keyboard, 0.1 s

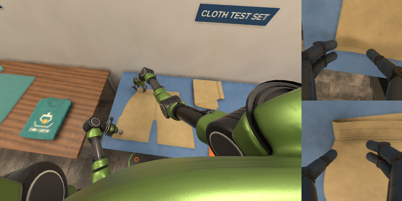R -95 855 563, 0 100 0, 99 0 -12, 50, tips 0 -34 145, 12 32 146, -12 32 146. L -259 855 179, 0 100 -1, 100 0 -1, 50, tips 0 34 146, 12 -32 146, -12 -32 146. Base. Head -15 62. Camera 1714, 0 88 47, 100 0 0

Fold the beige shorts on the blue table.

R> f2 w1 L> f2 w1
